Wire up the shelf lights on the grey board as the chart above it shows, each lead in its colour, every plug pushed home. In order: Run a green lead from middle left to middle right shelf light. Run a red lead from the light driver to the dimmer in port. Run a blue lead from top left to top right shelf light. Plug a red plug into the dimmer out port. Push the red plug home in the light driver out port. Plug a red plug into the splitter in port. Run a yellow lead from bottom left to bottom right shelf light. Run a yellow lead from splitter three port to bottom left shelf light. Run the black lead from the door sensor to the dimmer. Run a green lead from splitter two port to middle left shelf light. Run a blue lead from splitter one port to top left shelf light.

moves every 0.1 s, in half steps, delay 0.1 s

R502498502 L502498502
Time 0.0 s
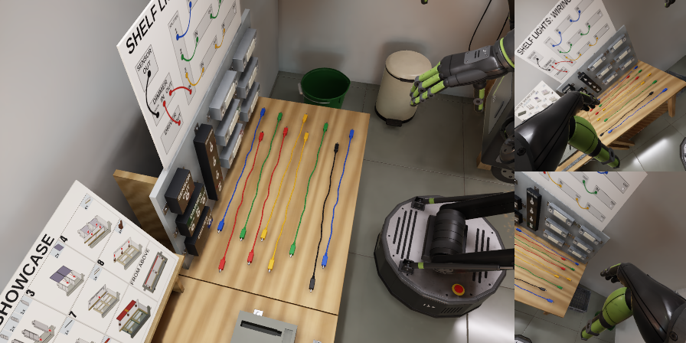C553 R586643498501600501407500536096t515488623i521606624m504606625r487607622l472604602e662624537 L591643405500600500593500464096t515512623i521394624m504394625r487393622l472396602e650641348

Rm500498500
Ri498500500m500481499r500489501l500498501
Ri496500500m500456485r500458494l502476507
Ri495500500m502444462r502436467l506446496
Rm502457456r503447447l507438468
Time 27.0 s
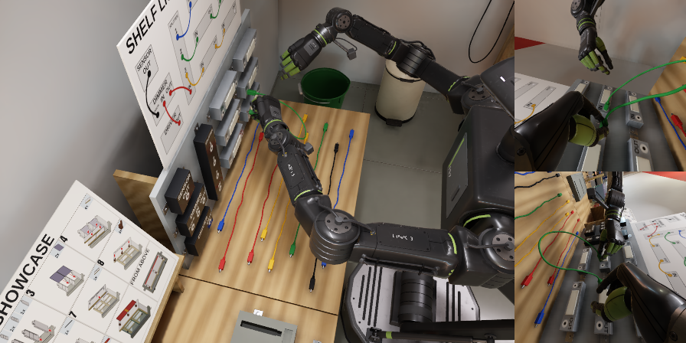C553 R514709504436575513459480411007t515531624i515562626m507543574r490540566l478539559e618712520 L491713468441561553476550417001t516463625i516441626m506455563r490457556l478458551e534685351

hold
hold
L503496496
hold
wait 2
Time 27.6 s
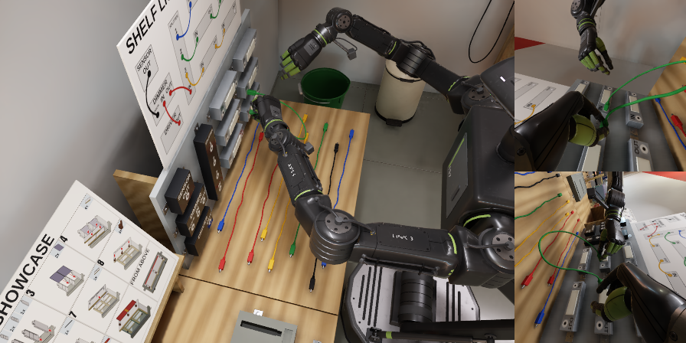C553 R514709504435575513459480411007t515530624i515562626m507543574r490540566l478539559e618712520 L491713468441561553476550417001t516464625i516441626m506455563r490457556l478458551e534685351

L498498498
L492498499
L488500500500502500500
L486498502
L486496502
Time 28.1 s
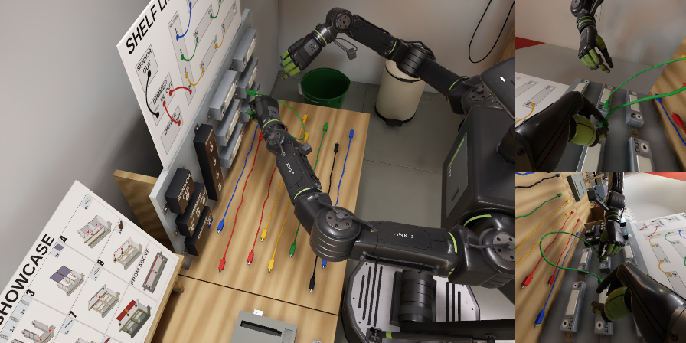C553 R514709504435575513459480411007t515530624i515562626m507543574r490540566l478539559e618712520 L489714469442561554476550417001t516464625i516441626m506455563r490457556l478458551e535682353

L488498500
L490498498
L494498499
L494496499
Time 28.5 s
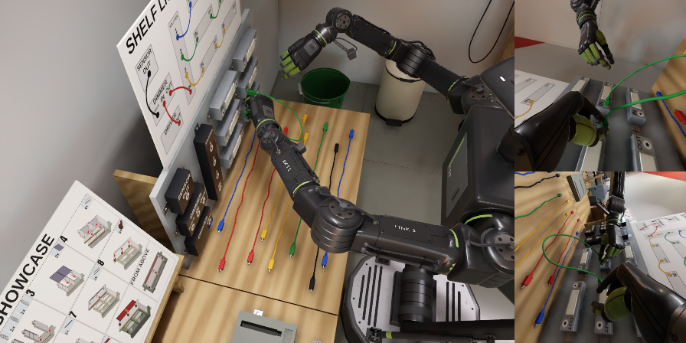C553 R514709504435575513459480411007t515530624i515562626m507543574r490540566l478539559e618712520 L486714469442561554476550417001t516464625i516441626m506455563r490457556l478458551e536680356

L494496497500502502500t501484494
L494498497
L492498497502502502500t501481493i502519493
L490500496502504502500t501478491i503522491
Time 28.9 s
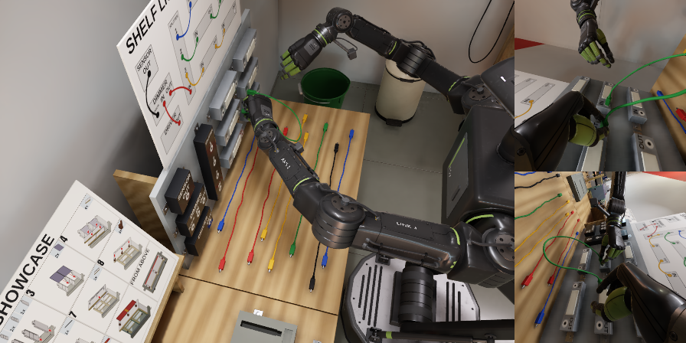C553 R514709504435575513459480411007t515530624i515562626m507543574r490540566l478539559e618712520 L485713470442561555474550417001t517464625i516441626m506455563r490457556l478458551e536679357

L488500496t502475489i505525489
L488498496500502502500t502472488i505528487
L490500496t502470486i505531485
Lt502468485i506532484
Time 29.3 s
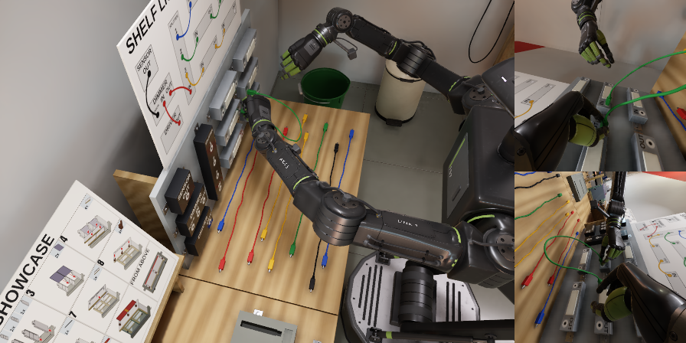C553 R514709504435575513459480411007t515530624i515562626m507543574r490540566l478539559e618712520 L484713470443560557471550418000t517463624i516441626m506455563r490457556l478458551e537678358

L491500494
hold
hold
hold
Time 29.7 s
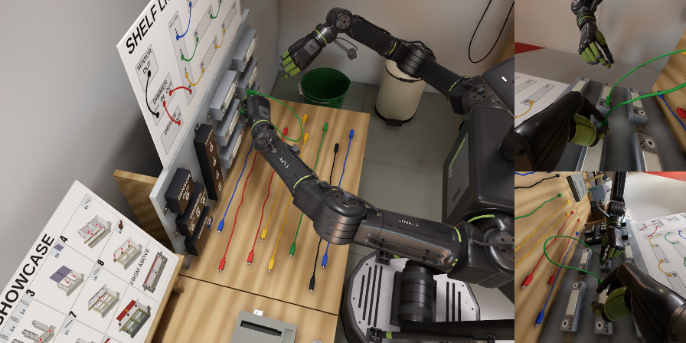C553 R514709504435575513459480411007t515530624i515562626m507543574r490540566l478539559e618712520 L484713470443560557471550418000t517462624i517441626m506455563r490457556l478458551e537678358

L491500494502502502500
L489500494501504504500
L486500496501504504500
L485500495501504504500
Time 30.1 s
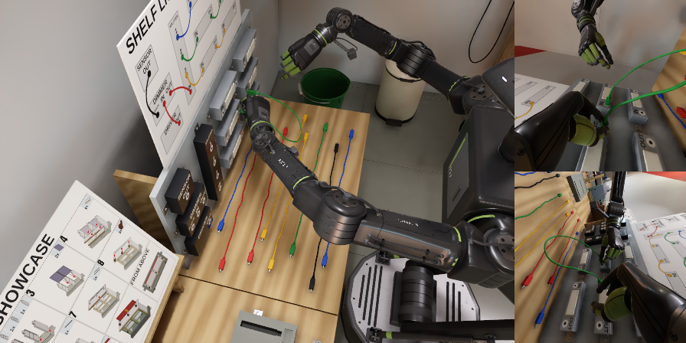C553 R514709504435575513459480411007t515530624i515562626m507543574r490540566l478539559e618712520 L484713469444558560467550420000t517462624i517441626m506455563r490457556l478458551e537678358

L482502497
L480500497
L478500497t500469485i506532483
L480500499
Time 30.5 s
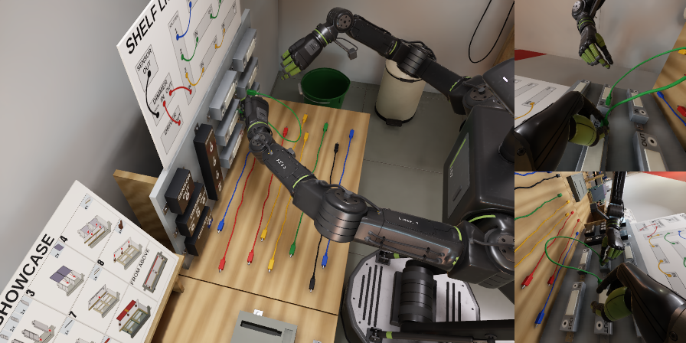C553 R514709504435575513459480411007t515530624i515562626m507543574r490540566l478539559e618712520 L483713470445557561465550421000t518462624i516441626m506455563r490457556l478458551e537678360

L483500495
hold
hold
hold
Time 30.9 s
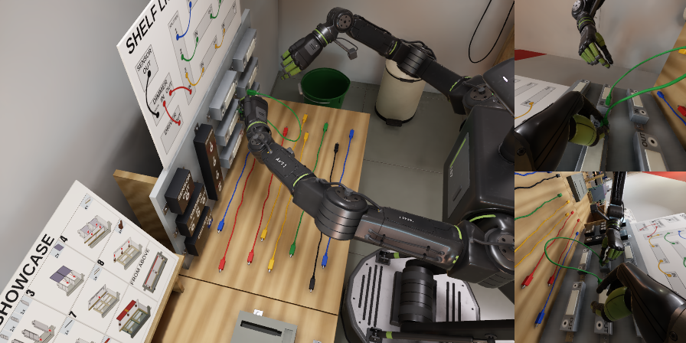C553 R515709504435575513459480411007t515530624i515562626m507543574r490540566l478539559e618712520 L483713470445557561465550421000t518462624i516441626m506455563r490457556l478458551e537678360

hold
Lt499470486i507533483
hold
L489500494
L497500495
L502502498t498470485
L509500497t498475489i505527487
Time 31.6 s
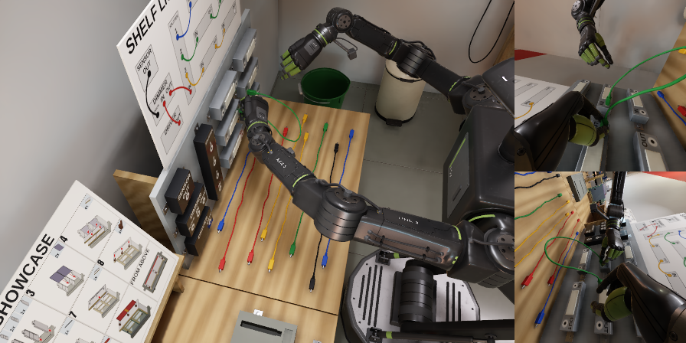C553 R514709504435575513459480411007t515530624i515562626m507543574r490540566l478539559e617712520 L483714470444557560465550421000t517462624i516441626m506455563r490457556l478458551e537678359

L509500497t500490497i502511497
Lt502501500i500499500
R505496497 Lt502503500i499497500
Lt501505500i499496500
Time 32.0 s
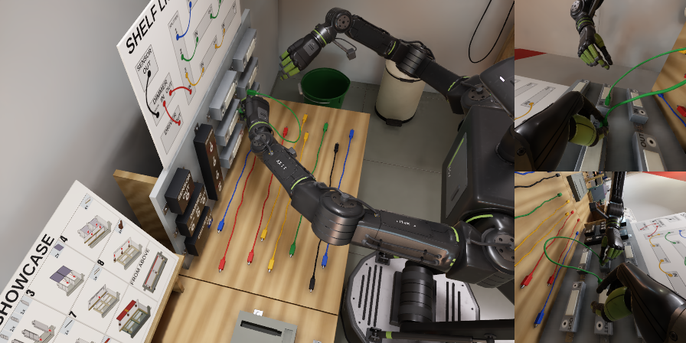C553 R514709504435575513459480411007t515530624i515562626m507543574r490540566l478539559e618712520 L483714470444557560466550420002t516464625i516439626m506455563r490457556l478458551e536679358

Lt500511500i499491499m500500503r500500503l500501501
Li500493499m500502507r500501504l501502505
Lt499506500i500496500m500503506r500502507l500502504
Lm500500505
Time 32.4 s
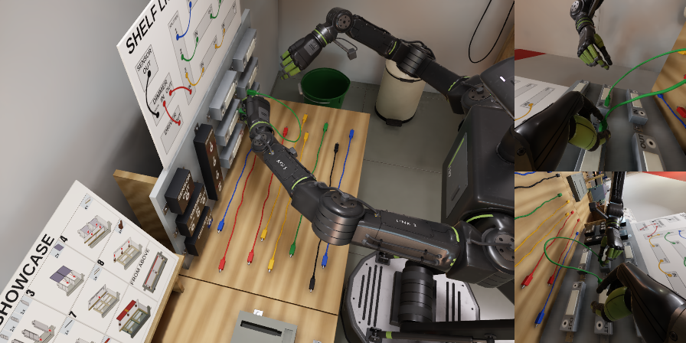C553 R514709504435575513459480411007t515530624i515562626m507543574r490540566l478539559e618712520 L484714470444557560466550420014t517473625i515432625m506455565r490457558l478459552e536679358

Lt499500500i500501500m500499504r500500503l500501505
Lm500499504r500500502
L507494493m500500502r500500502l501500504
L512490490m500500502
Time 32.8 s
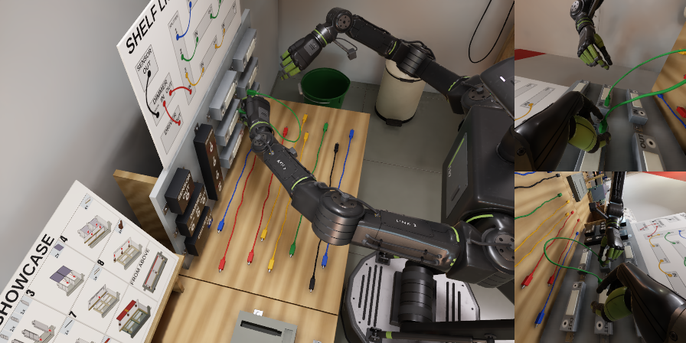C553 R514709504435575513459480411007t515530624i515562626m507543574r490540566l478539559e618712520 L484714470444557560466550420015t516474625i515432625m507456572r490459564l478461559e536679357

R503496496 L521484481
R505496495500500498500 L534482475t500495500i500505500m500500502r500501501
R514490490499504492500 L547490469504498501500t500493499i501506499m500500501
R523482483499506484500 L561502463508496499500t500496500i500503500
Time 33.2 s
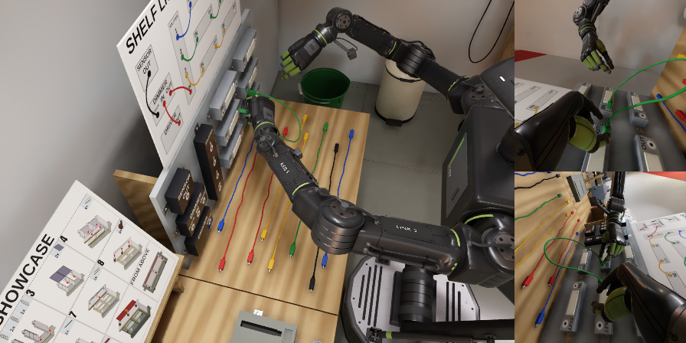C553 R515709504437576513459481411007t515530624i515562626m507543574r490540566l478539559e618711520 L489711466444557560466550420012t515472625i515434625m507456574r490459565l479461560e534681348

R532474477496508475500 L570512456512496500500t500491498i501509498m500500499l500500499
R539470470495510469500 L574520453514494502500t499500500i499500500m499500500l500501500
R544470468495510467500 L574524453516492503500t500490497i501509497m500500499r500500499l500500499
R543472470495510469500t500498500i500502500 L574524453516490501500t500506501i499495501m500500501r500500501l500500501
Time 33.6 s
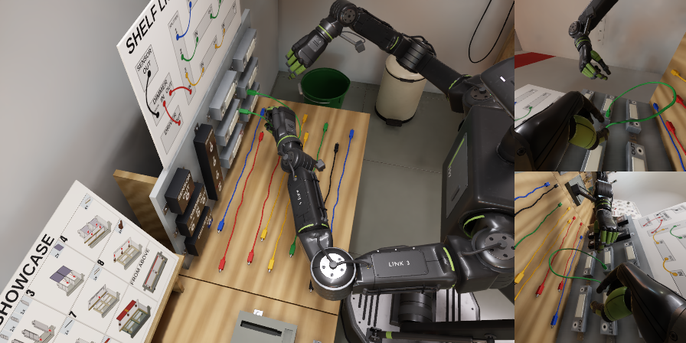C553 R523704499454588514450488415007t515530624i515562626m507543574r490540566l478539559e616705521 L505715457441551562469556423003t515466624i516440624m506456574r490460566l479461559e537712333

R537478471496512473500 L564526452512488500500
R531488469500514478500 L550526451508482499500r500500501
R521500467502516486500 L532524450504476499500
R514512466505518493500 L516524448500470498500
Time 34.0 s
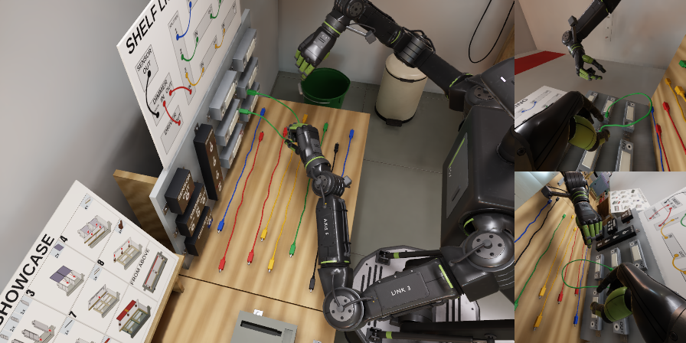C553 R531701493473595517440497420010t515529624i516564626m507543574r490540566l478539559e614701520 L517721446433547558478562425009t515471624i515436625m506456574r490460566l478461560e548735327

R507518467507518497500 L509526447498466500500e542554492
R507522467506518499500e508498503 L506526448496464497500
R507522467506520499500e502502500 L504524448496464497500
R507520467506520499500e494504497 L504524448496464497500
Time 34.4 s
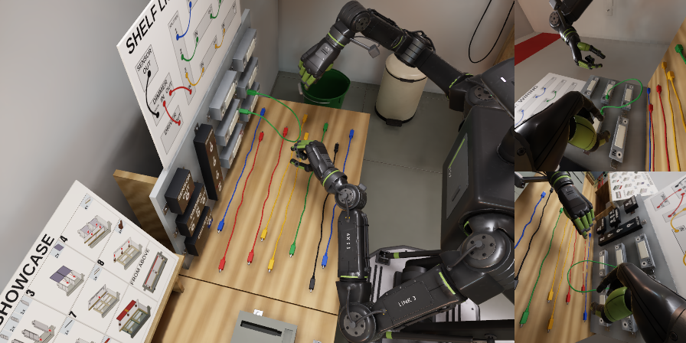C553 R533706487478594525429502430010t515529624i516564626m507543574r490540566l478539559e614701521 L518727434421549538499560420010t515471624i515436625m506456575r490460566l478461560e557746325

R505520466506518499500 L502526448496464497500
R505520466508518501500 L502526450496464497500
R507522467508518499500 L504526450496464497500
R507522467506518499500 L504526450494464497500
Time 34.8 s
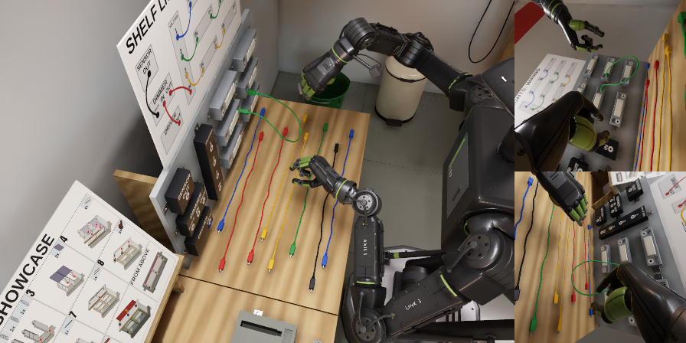C553 R535711480482593533419505441010t515529624i516564626m507543574r490540566l478539559e612702519 L518733421415551514522558422010t515471624i515436625m506456575r490460566l478461560e566754326

R507520467506518499500 L502526452494466497500
R507522469506520499500 L502526452494466497500
R509524469508520501500 L500522447493466495500
R513530472510522504500 L497516445491468492500e508510511
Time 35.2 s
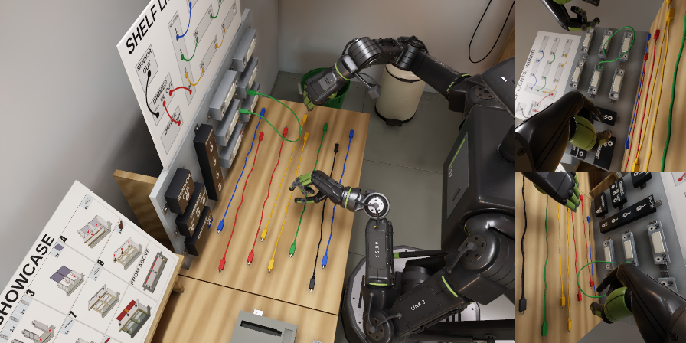C553 R537717474488591539411508454010t515529624i516564626m507543574r490540566l478539559e607704517 L519739409416554489544554428010t515471624i515436625m506456575r490460566l478461560e573759328

R514536474513524506500 L491506442490470488500e498504512
R516540478515524506500 L487500439488470486500e494498513
R517540480515524508500 L486498437486472484500e490494513
R517542480515526510500 L486498435487472482500e486494512
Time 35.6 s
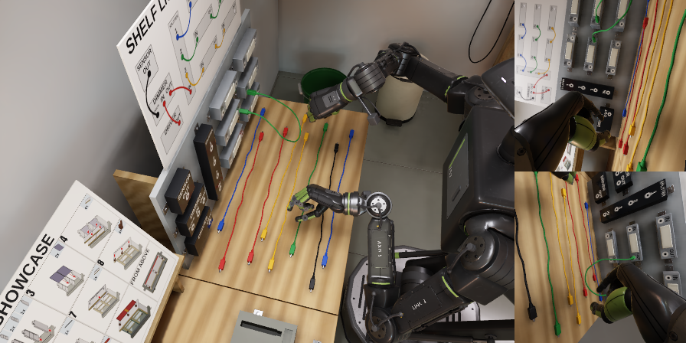C553 R540725469492586550404507472010t515529624i516564626m507543574r490540566l478539559e602707513 L517741394427559466564543437010t515471624i515436625m506456575r490460566l478461560e572759330

R518542479515526510500e469510479 L486498435487472482500e484492512
R518540479515526508500e467498479 L484498437487472482500e494498515
R517538480515524508500e463486476 L486498437487472482500e508508526
R518540479513524508500e457452477 L487498439486474484500e515512531
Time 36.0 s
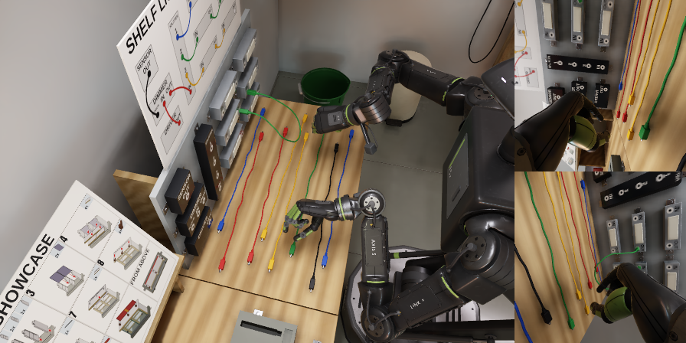C553 R544734466496580560400502492010t515529624i516564626m507543574r490540566l478539559e594708508 L514741379445564446581527449010t515471624i515436625m506456575r490460566l478461560e571759334

R512542486511524508500e451424474 L487506441488474484500e509508522
R505544497511524506500e453426466 L485514443491474482500e503502517
R488552512510522500500e463446468 L485532453495476479500e515510523
R469556529509518495500t500499500i499502500e474460476 L485552467499476480500e521512520
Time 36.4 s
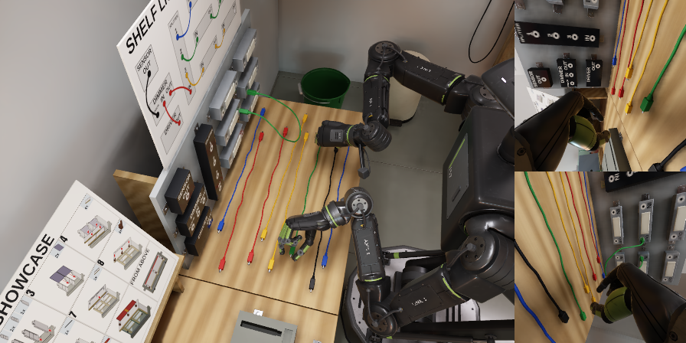C553 R545744464504574567401496510010t515529624i516564626m507543574r490540566l478539559e585693502 L511743366466565432593511464010t515471624i515436625m506456575r490460566l478461560e574761338

R451550541505514495500t500493500i499507500e484478483 L477554482501480482500
R439536541503510494500e491498491 L462542496502488488500e499500508
R430522533t500495500e490504488 L446524508503494494500
R423508526i500502500 L432508518
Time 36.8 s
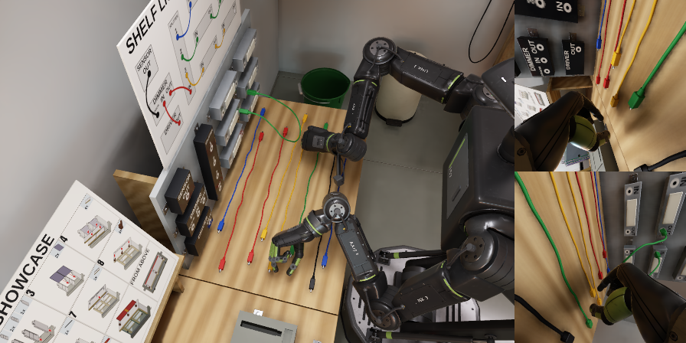C553 R534754473514570570402500520019t515523625i515570626m507543574r490540566l478539559e582691498 L505755363483569430597500477010t515471624i515436625m506456575r490460566l478461560e573761342

R419498524 L426500523
R419498524 L426498523
R420498522 L426496523
R420498522e478504472 L426496523
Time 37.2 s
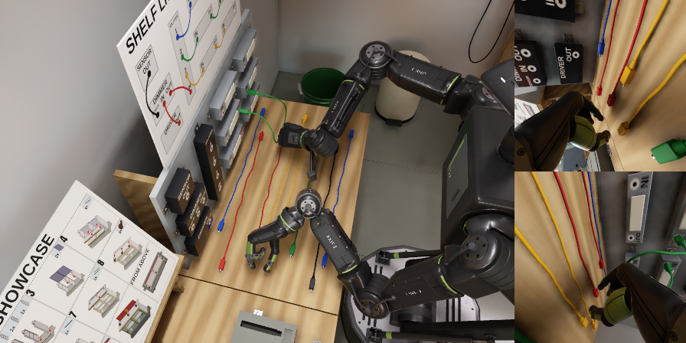C553 R515755478514570570402500520020t515522624i515571626m507543574r490540566l478539559e578692494 L488756367485570430597499478010t515471624i515436625m506456575r490460566l478461560e564754349

R422498522e477504468 L428496521
R426496521 L430496521
R443496515 L445496517
R462496510 L464494512
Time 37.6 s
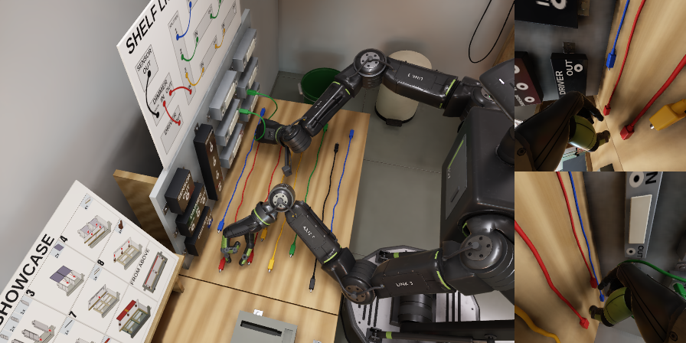C553 R498755483514570570402500520020t515522624i515571626m507543574r490540566l478539559e573693487 L472756372485570430597499478010t515471624i515436625m506456575r490460566l478461560e556747355

R481498503 L483496505
R494498499
L500496498
R504498499500500500500 L500496498500500500500
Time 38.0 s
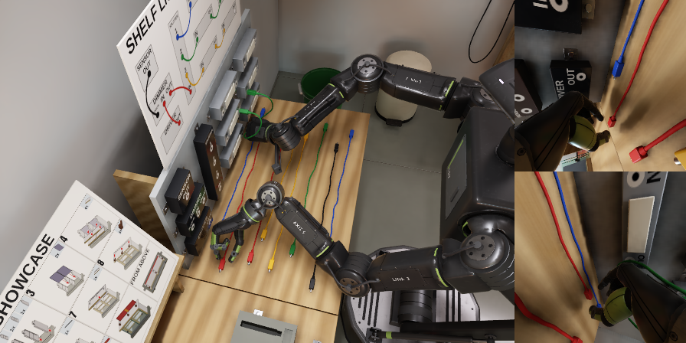C553 R494755484514570570402500519020t515522624i515571626m507543574r490540566l478539559e573694486 L469756373484570430597500477010t515471624i515436625m506456575r490460566l478461560e555745356

hold
R502498500
hold
L502498500
hold
L500498500
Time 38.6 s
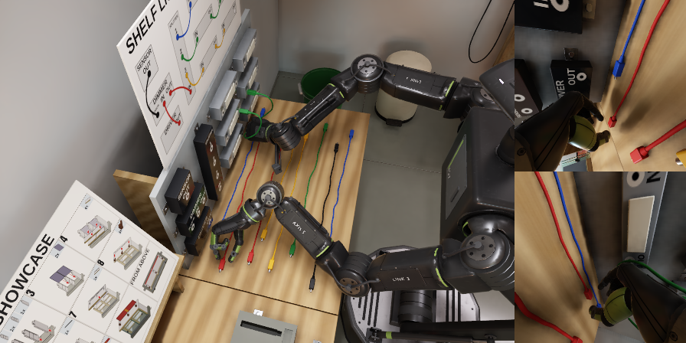C553 R494755484514570570402500519020t515522624i515571626m507543574r490540566l478539559e573694486 L468756373484570430597499477010t515471624i515436625m506456575r490460566l478461560e555745356

L500496500
L502496500
hold
R502500498500500502500t500506500i500494500 L502500500
R498504500501502506500 L498504500e495490493
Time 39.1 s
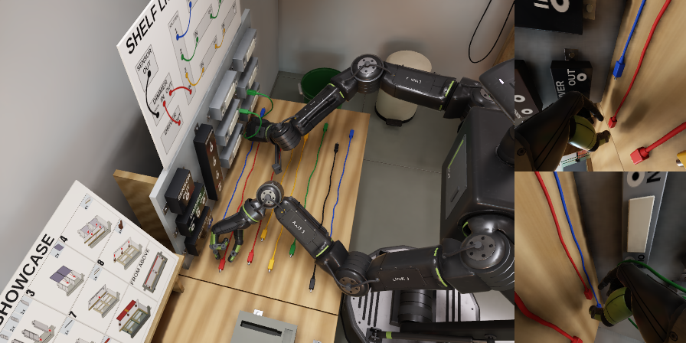C553 R494755484514571570402500519020t515522624i515571626m507543574r490540566l478539559e573694486 L468756373484570430597499477010t515471624i515436625m506456575r490460566l478461560e554745356

R496508501502502511500t500506500i500494500 L494508497500502500500e494490487
R496512501504502513500t501506499i501494499 L493512495502502498500e494494487
R498516500502502511500t500501500i500499500 L496518497502502498500e496498489
R500514500501500506500 L498514500
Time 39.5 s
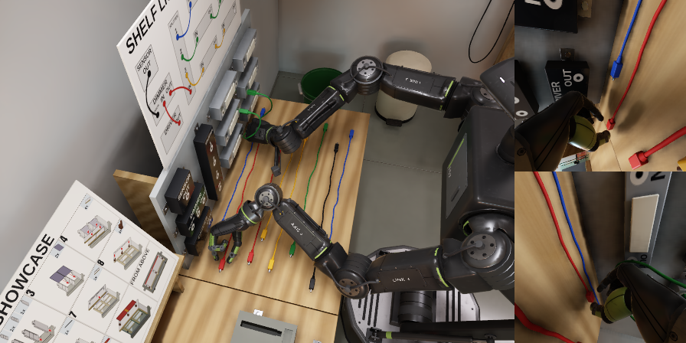C553 R493758484509570571403492521008t515530624i515563625m507543574r490540566l478539559e572697485 L467759373484571431597499476010t515471624i515436625m506456575r490460566l478461560e553743353

R500512500 L500514500
R502512500 L502512498
R502508500 L502506498
hold
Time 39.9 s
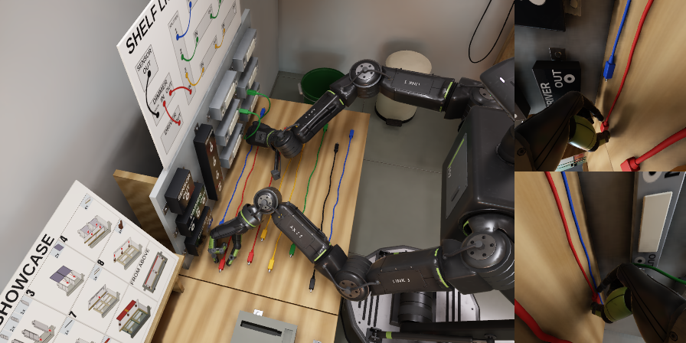C553 R492761485508570571403490521010t514529624i515565626m507543574r490540566l478539559e572698485 L467761373484571431597499476010t515471624i515436625m506456575r490460566l478461560e554744353

L502500500
Rt502502500i500497500 Lt500497500i500502500
Rt502504500i501494500 Lt500494500i500504500
hold
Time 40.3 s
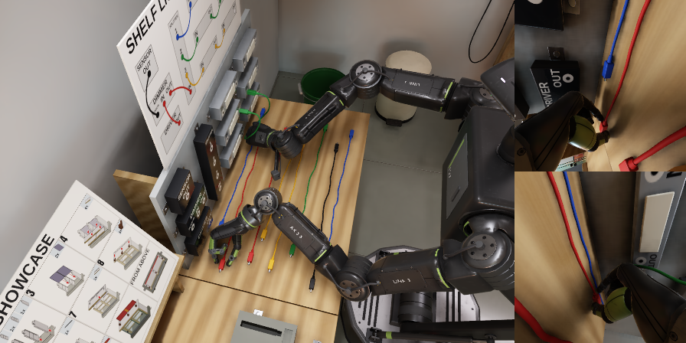C553 R492761484508570571403490521008t513530624i515562626m507543574r490540566l478539559e572698484 L467762373484571431597499476008t515469625i515437626m506456575r490460566l478461560e554744353

Rt502505500i501494500 Lt501495500i501505500
Rt502505500i501494500 Lt500495500i501506500
Rt502505500i501494500 Lt500495500i501506500
Rt502509498i501491497 Lt500498499i501505499
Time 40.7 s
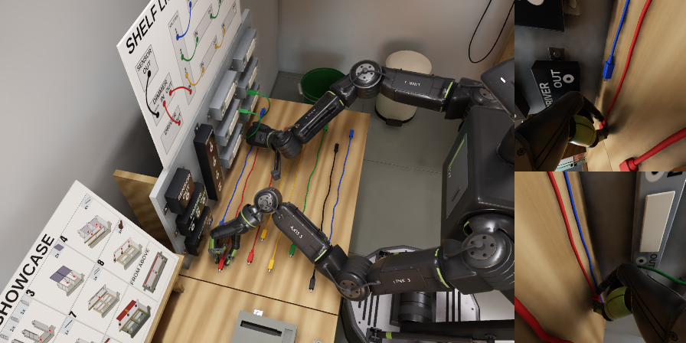C553 R492761485508570571403490521003t513533625i516558627m507543574r490540566l478539559e572698484 L467762373483571431597499476002t515465625i515439627m506456574r490460566l478461560e554744353

Rt504522492i504478490m500500497r500500497l501501498 Lt502487495i503516494m500500498r500500498l501500498
Rt505533486i506467483 Lt503475489i505527488m500500497r500500497l501500497
Rt506535484i507467482m500500497r500500497l501500497 Lt504468484i506532483
Rm500500497r500500497l500500498 Lt504469485m500500497r500500497l501500497
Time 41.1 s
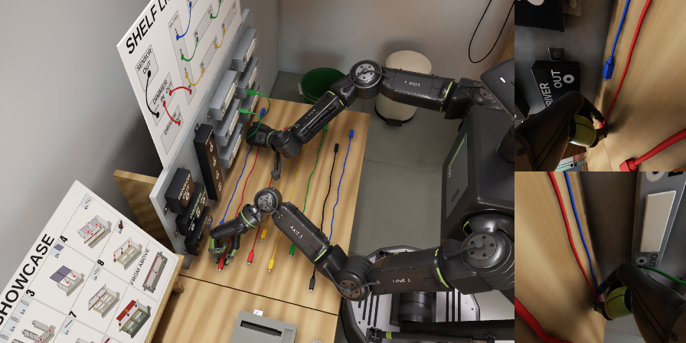C553 R492761485508570571403490521000t512534624i516555626m507543571r490540563l479540557e572699484 L466762373483571431597499476000t515463624i516441626m507456572r490460564l479461558e554744353

Rm500500497r500500497l500500498 Lm500500497r500500497
Rm500500497r500500497l500500498 Lm500500497l501500497
Ri507467482m500500497r500500497l501501498 Lm500500497r500500497
hold
Rm500500498r500500498l500500498 Lm500500497r500499497l500500498
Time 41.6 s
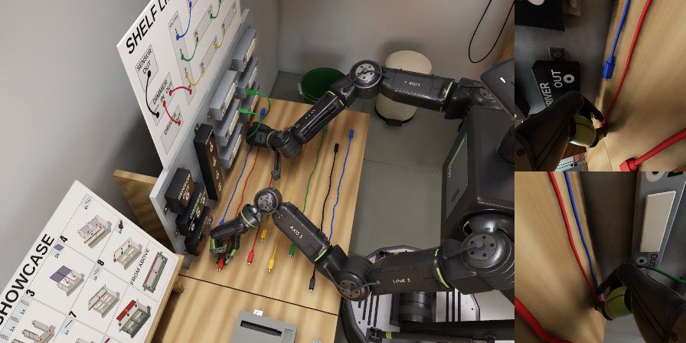C553 R492761485508570571403490521000t512535624i516556626m507543566r490540559l479540554e572699485 L466761373483571431597499476000t515462624i516441626m507456567r490460559l479461554e554744353

Rt506528488i505473486m500500499r500500499l500500499
Rt504512496i502490495m500500502r500500502l500500502 Lm500500497r500499498l500499498
Rt503495499i499507499m499500505r500500506l500499506
Rt503491500i499512499 Lt505470486m500500497r499499498l500499499
Rt503490500i499512500
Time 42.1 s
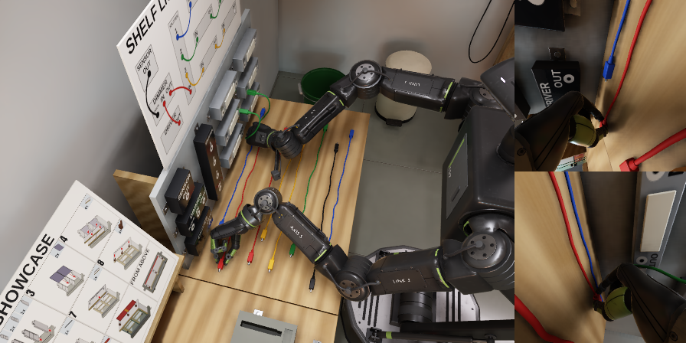C553 R493761485508570571403490521003t513533624i516559625m506543569r490540562l479539557e572699485 L466761373483571431597499476000t515462624i516441626m507456565r491459558l479460552e554744353

Rt503490501i499509500m500500502r500500502l500500502
Rt504492501i499502500m500500502r500500502 Lm500499499r500498499l500499499
Rt504493501m500500502
R504496499m500500502
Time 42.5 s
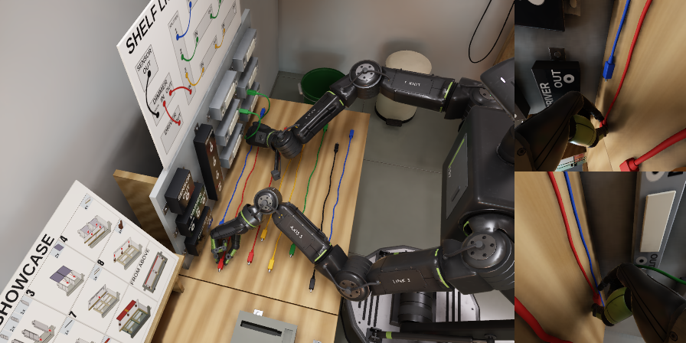C553 R492761485508570571403490521015t513526623i515569625m506543572r490540566l478539560e572698485 L466761373483571431597499476000t515462624i516441626m507455562r490457556l478459551e554744353

R506490499500502502500t505495501m500500502
R508480499
R508470499500502502500t503498501
R508470499t499503500
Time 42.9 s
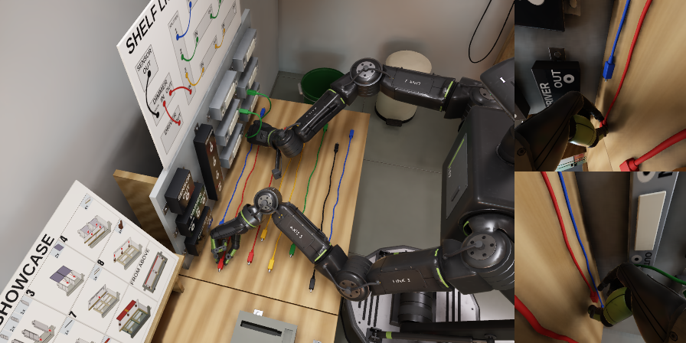C553 R494758485508570571403489522019t518521624i515568625m506543574r490540566l478539560e573697486 L466761373483571431597499476000t515462624i516441626m507455562r490457556l478459551e554744353

R506478499502502502500t497504500
R504488499t497504500
hold
R502496500
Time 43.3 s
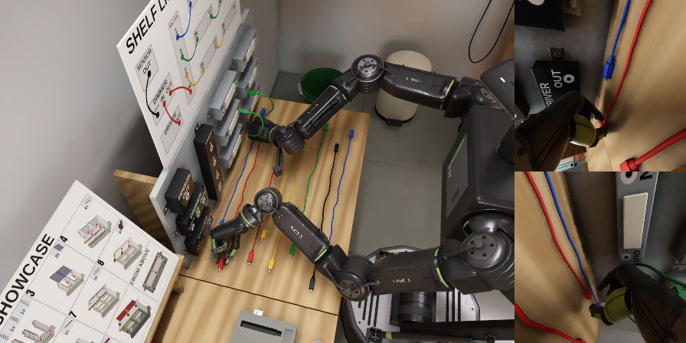C553 R494755485508570571403488523015t515525625i515568625m506543574r490540566l478539560e573695487 L466761373483571431597499476000t515463624i516441626m507455562r490457556l478459551e554744353

Rt500501500
Rt500503500
R500502500t500505499i500497500
R496506499500496500500t500502500i500500501
R494510499500494500500t500506498i501496499 Lt506470486i506532484
R494514501500496500500t501518495i502484495m500500498r500500498l501500498
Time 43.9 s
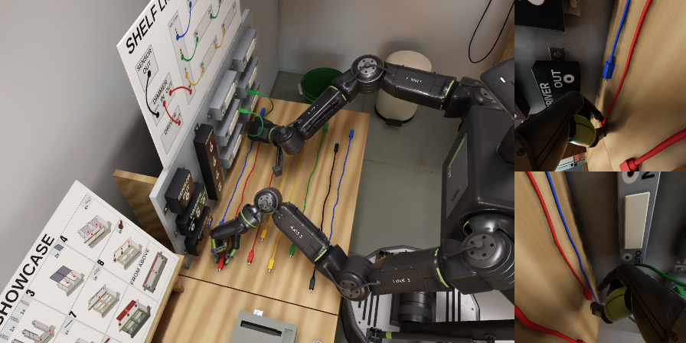C553 R494756485507570571403488521011t515529624i515568626m506543574r490540566l478539560e573696487 L466761373483571431597499476000t515463624i516441626m507455562r490457556l478459551e554744353

R496518499t500502499i500496499m500501500r499500500l501500500
R500516498500498500500t501509497i501490497m500500498r500500498l500500498
R502512498t500489503i499508503m500500501r500500501l500500501
R502512500t501488503m500500501
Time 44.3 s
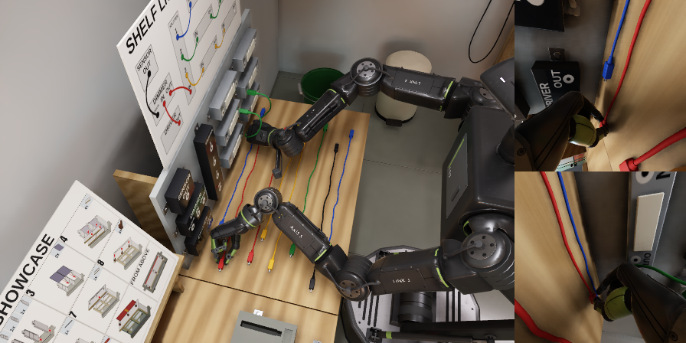C553 R493759485506570571402489519000t514539621i516558623m506543573r490540565l479539559e573698486 L467762373483571431597499476000t516463624i516441626m507455562r490457556l478459551e554744353

R502510500t502485505i499508503
R504510503t503492503i499501501
Rt501500500i500496500
Ri501494500
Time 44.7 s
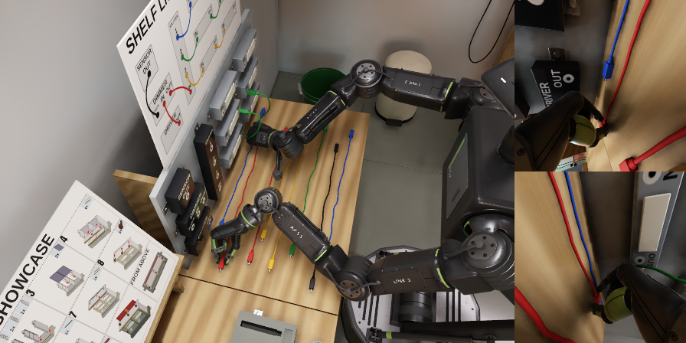C553 R493761484506570571402489519012t513527625i515565626m506544574r490540566l479539560e573699486 L467762373484571431597499476000t516463624i516442626m507455562r490457556l478459551e554744353

Rt502503500i501494500
Rt502502500i501494500
Rt502501500i500494500
Ri500494500
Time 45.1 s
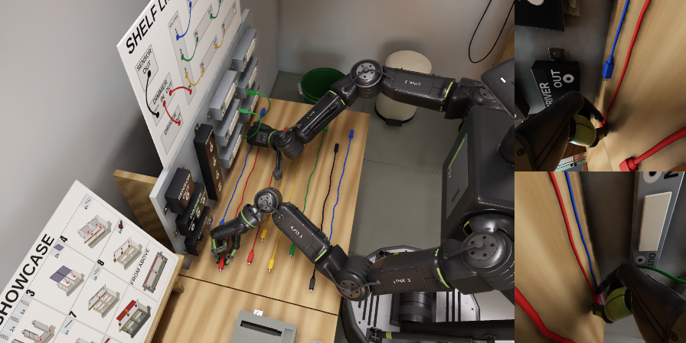C553 R493761485506570571402489519007t513529625i516557626m506544574r490540566l479539560e573699486 L467762373484571431597499476000t516463624i516441626m507455562r490457556l478459551e554744353

Ri501494500
Ri501494499
Rt503511498i502489496m500500499r500500499l500500499
Rt504524493i504478490m500500497r500500497l500500497
